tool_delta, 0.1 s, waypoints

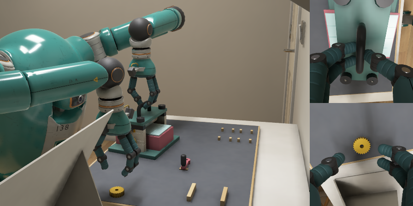R -105 397 847, 2 100 2, 89 -1 -46, 49, tips 0 -34 145, 12 32 146, -12 32 146. L -44 326 1164, 1 100 0, -89 1 45, 6, tips 0 10 144, 12 -13 146, -12 -13 145. Base. Camera 1285, -1 27 96, 100 2 0

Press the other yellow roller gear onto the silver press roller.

R496502500500496500499t500500500i500500500m500500500 L500499505499501500494t500474486i500525488m500524487 B500500500
